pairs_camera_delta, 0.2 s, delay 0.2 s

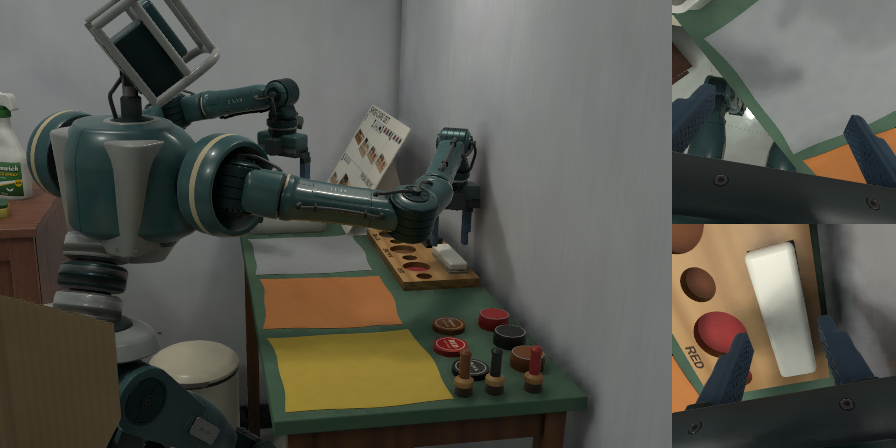R 242 33 1654, -1 96 30, 98 -4 17, 56. L -121 -87 1760, -1 96 29, 82 17 -54, 110. Base. Camera 584, 1 -96 -29

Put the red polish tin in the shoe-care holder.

R: position x=+2 y=+5 z=-41 rotation rx=-0.1 ry=-0.1 rz=+0.1 grip=+12 | base forward=+0 left=+0 turn_left=+0.0
